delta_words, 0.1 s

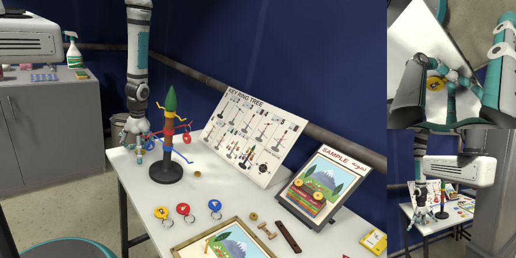R -179 532 819, 0 100 0, 82 0 57, 27, tips 0 -22 132, 109 -35 133, 13 17 132, -13 18 132, -110 -36 132. Base. Camera 1291, 5 45 89, 99 -11 0

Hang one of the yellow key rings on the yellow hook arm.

R up 17 cw 1 close 15t500503499i498500501m499498499r501497499l501500501
